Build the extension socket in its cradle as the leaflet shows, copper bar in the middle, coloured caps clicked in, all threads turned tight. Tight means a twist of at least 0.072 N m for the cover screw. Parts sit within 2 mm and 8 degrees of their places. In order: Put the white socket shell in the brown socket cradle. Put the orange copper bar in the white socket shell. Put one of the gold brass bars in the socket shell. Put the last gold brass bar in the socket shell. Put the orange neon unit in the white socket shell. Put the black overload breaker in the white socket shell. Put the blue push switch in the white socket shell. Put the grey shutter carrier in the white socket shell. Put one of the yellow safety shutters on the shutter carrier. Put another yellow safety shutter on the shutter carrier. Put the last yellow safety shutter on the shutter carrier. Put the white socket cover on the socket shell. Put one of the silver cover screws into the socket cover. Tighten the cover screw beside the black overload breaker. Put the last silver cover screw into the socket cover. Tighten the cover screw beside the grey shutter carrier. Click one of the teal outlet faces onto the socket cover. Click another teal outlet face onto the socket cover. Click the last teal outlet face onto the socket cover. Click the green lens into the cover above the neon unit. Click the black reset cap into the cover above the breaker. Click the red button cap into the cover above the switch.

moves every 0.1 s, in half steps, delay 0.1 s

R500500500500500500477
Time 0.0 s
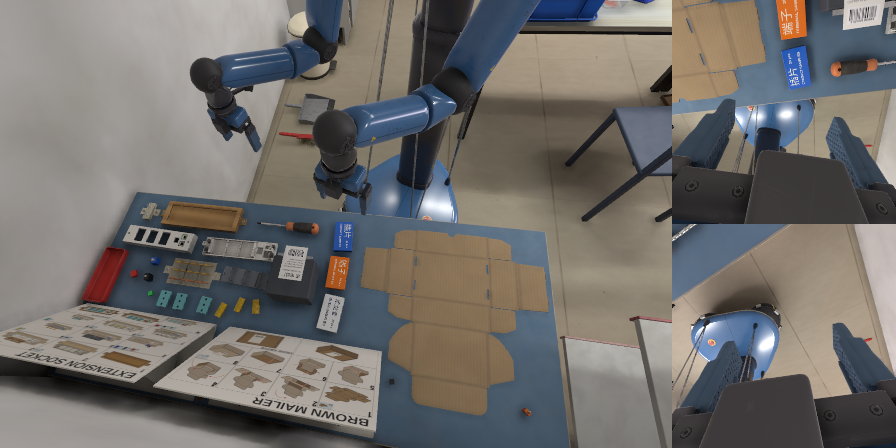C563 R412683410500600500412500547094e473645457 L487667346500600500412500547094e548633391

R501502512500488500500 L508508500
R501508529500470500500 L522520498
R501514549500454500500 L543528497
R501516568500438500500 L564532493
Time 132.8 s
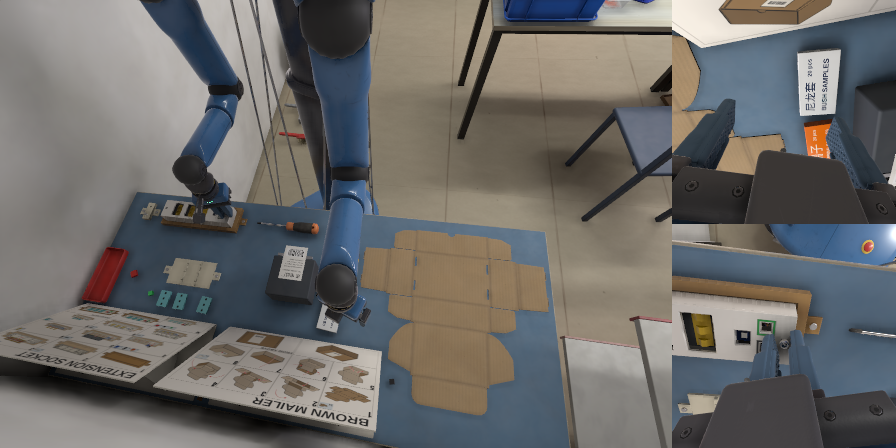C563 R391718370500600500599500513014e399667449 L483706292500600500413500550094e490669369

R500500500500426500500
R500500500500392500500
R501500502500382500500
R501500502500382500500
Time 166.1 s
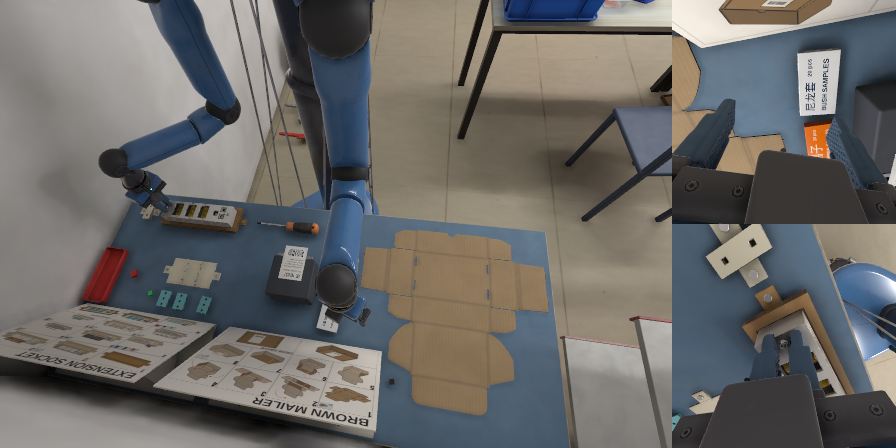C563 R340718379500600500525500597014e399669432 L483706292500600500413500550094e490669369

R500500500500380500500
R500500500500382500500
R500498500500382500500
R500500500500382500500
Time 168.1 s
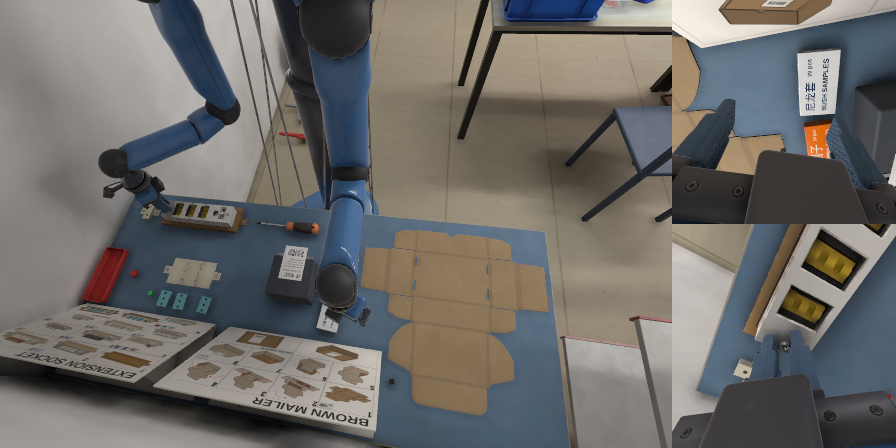C563 R339718379500600500548500412014e399669432 L483706292500600500413500550094e490669369

hold
R500500500500500500495
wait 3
R500500500500500500496
R501500502500500500497
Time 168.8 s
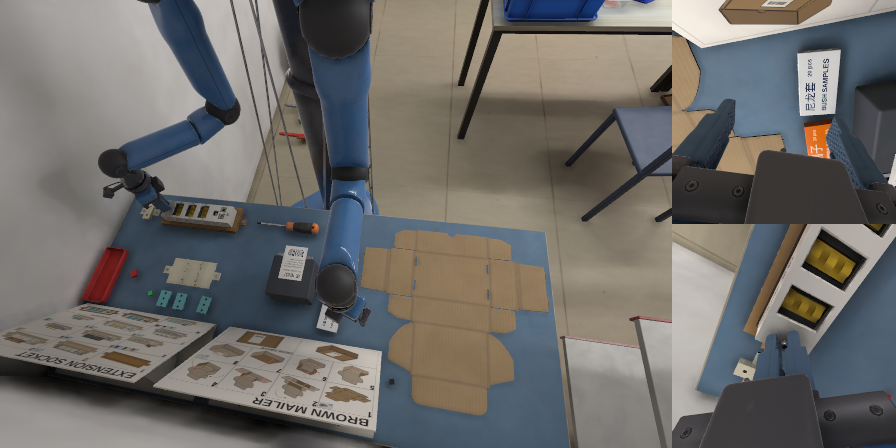C563 R339718379500600500548500412008e399669432 L483706292500600500413500550094e490669369

hold
hold
R500500500500508500500
R500500500500550500500
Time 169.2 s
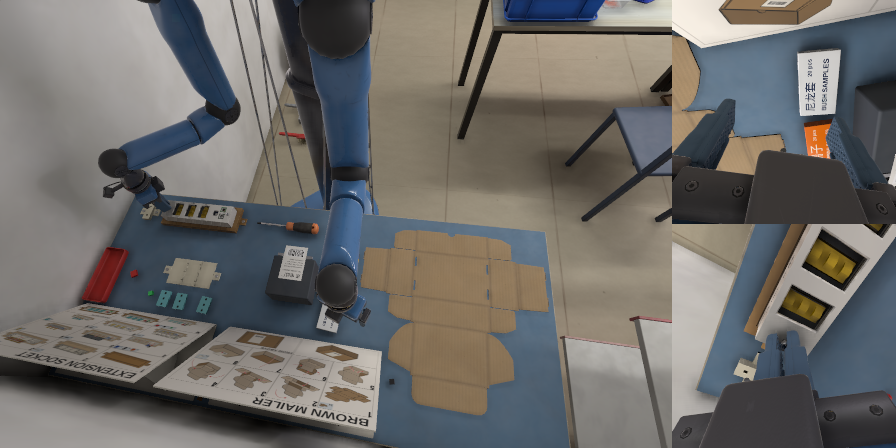C563 R339718379500600500547500412008e399669432 L483706292500600500413500550094e490669369

R500500500500596500500
R500500500500614500500
R500500500500618500500
R500500500500618500500
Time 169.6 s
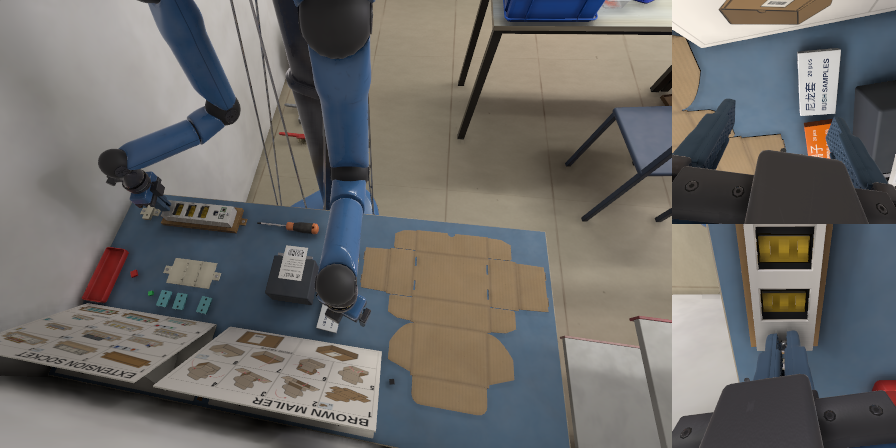C563 R339718379500600500480500402008e399669432 L483706292500600500413500550094e490669369

R500500500500618500500
R501500502500620500500
R501500502500618500500
R501500502500618500500
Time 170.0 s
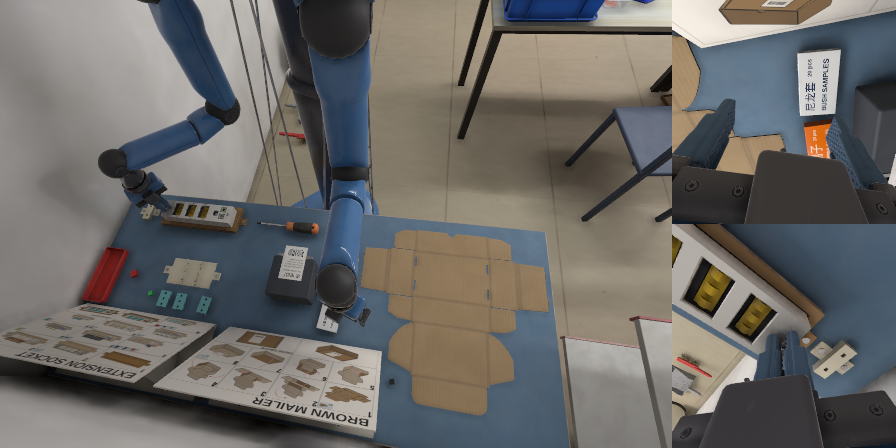C563 R339718379500600500411500455008e399669432 L483706292500600500413500550094e490669369

R501500502500618500500
R502500501500620500500
R502500501500620500500
R502500501500618500500
